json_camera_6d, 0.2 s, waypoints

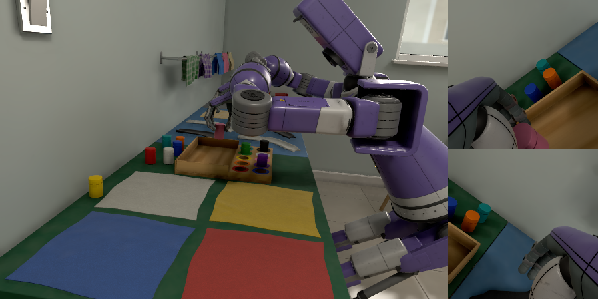R 6 -160 1348, -6 95 29, -99 -9 11, 50, tips 15 14 124, 21 79 126, 4 79 125, -12 80 122. L -14 -76 1127, -7 95 30, 98 12 -15, 27, tips 15 -26 124, 22 -69 125, 4 -68 125, -12 -63 122. Base. Camera 385, 6 -95 -29
{"right": {"position": [0.006, -0.160, 1.348], "rotation": [-0.132, 0.283, -0.950, -0.989, -0.095, 0.110], "gripper": 0.050, "thumb": [0.015, 0.014, 0.124], "index": [0.021, 0.079, 0.126], "middle": [0.004, 0.079, 0.125], "ring": [-0.012, 0.080, 0.122]}, "left": {"position": [-0.014, -0.076, 1.127], "rotation": [0.173, -0.279, 0.944, 0.982, 0.119, -0.145], "gripper": 0.027, "thumb": [0.015, -0.026, 0.124], "index": [0.022, -0.069, 0.125], "middle": [0.004, -0.068, 0.125], "ring": [-0.012, -0.063, 0.122]}, "base": [0.000, 0.000, 0.000]}

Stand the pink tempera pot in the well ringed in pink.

{"right": {"position": [0.006, -0.160, 1.348], "rotation": [-0.133, 0.284, -0.950, -0.989, -0.095, 0.110], "gripper": 0.049, "thumb": [0.015, 0.014, 0.124], "index": [0.021, 0.079, 0.126], "middle": [0.004, 0.079, 0.125], "ring": [-0.012, 0.080, 0.122]}, "left": {"position": [0.040, -0.070, 1.121], "rotation": [0.158, -0.282, 0.946, 0.986, 0.105, -0.133], "gripper": 0.013, "thumb": [0.016, -0.039, 0.121], "index": [0.021, -0.061, 0.123], "middle": [0.004, -0.063, 0.123], "ring": [-0.012, -0.063, 0.122]}, "base": [0.000, 0.000, 0.000]}
